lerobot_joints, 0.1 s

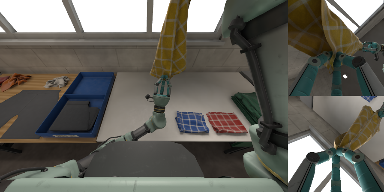R joints 139 -14 -109 10 159 -159 -11, 554 -122 1556, 39 -47 -79, 13 88 -46, 0, tips 0 -7 147, 6 5 148, -8 4 149. L joints 24 -4 -59 91 -100 -60 4, 508 -107 1184, 69 -14 71, -17 92 35, 0, tips 0 7 148, 7 -5 149, -7 -1 148. Torso joints 469. Base. Head 0 49. Camera 104 0 1502, 66 0 -75, 0 -100 0
{"right_j1.pos": 139.0, "right_j2.pos": -14.4, "right_j3.pos": -109.3, "right_j4.pos": 10.5, "right_j5.pos": 159.2, "right_j6.pos": -158.7, "right_j7.pos": -11.3, "right_grip.pos": 0, "right_thumb_x.pos": 0.0, "right_thumb_y.pos": -7.0, "right_thumb_z.pos": 147.3, "right_index_x.pos": 6.3, "right_index_y.pos": 5.2, "right_index_z.pos": 148.2, "right_middle_x.pos": -7.8, "right_middle_y.pos": 4.3, "right_middle_z.pos": 148.8, "left_j1.pos": 24.4, "left_j2.pos": -3.8, "left_j3.pos": -58.9, "left_j4.pos": 90.5, "left_j5.pos": -99.7, "left_j6.pos": -60.2, "left_j7.pos": 3.7, "left_grip.pos": 0, "left_thumb_x.pos": 0.0, "left_thumb_y.pos": 6.9, "left_thumb_z.pos": 147.7, "left_index_x.pos": 6.9, "left_index_y.pos": -4.8, "left_index_z.pos": 148.5, "left_middle_x.pos": -6.9, "left_middle_y.pos": -1.3, "left_middle_z.pos": 148.3, "t1.pos": 468.6, "forward.pos": 0.0, "left.pos": 0.0, "turn_left.pos": 0.0, "pan.pos": 0.0, "tilt.pos": 48.6}

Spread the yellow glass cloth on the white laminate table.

{"right_j1.pos": 138.9, "right_j2.pos": -14.0, "right_j3.pos": -109.2, "right_j4.pos": 11.2, "right_j5.pos": 158.3, "right_j6.pos": -157.5, "right_j7.pos": -12.3, "right_grip.pos": 29, "right_thumb_x.pos": 0.0, "right_thumb_y.pos": 21.0, "right_thumb_z.pos": 127.9, "right_index_x.pos": -28.6, "right_index_y.pos": -16.1, "right_index_z.pos": 116.5, "right_middle_x.pos": 28.2, "right_middle_y.pos": -16.2, "right_middle_z.pos": 116.1, "left_j1.pos": 24.2, "left_j2.pos": -3.3, "left_j3.pos": -59.0, "left_j4.pos": 91.9, "left_j5.pos": -99.0, "left_j6.pos": -59.0, "left_j7.pos": 3.0, "left_grip.pos": 30, "left_thumb_x.pos": 0.0, "left_thumb_y.pos": -21.9, "left_thumb_z.pos": 127.7, "left_index_x.pos": -29.6, "left_index_y.pos": 16.7, "left_index_z.pos": 115.8, "left_middle_x.pos": 28.9, "left_middle_y.pos": 16.4, "left_middle_z.pos": 115.9, "t1.pos": 468.7, "forward.pos": 0.0, "left.pos": 0.1, "turn_left.pos": 0.0, "pan.pos": 0.0, "tilt.pos": 48.6}
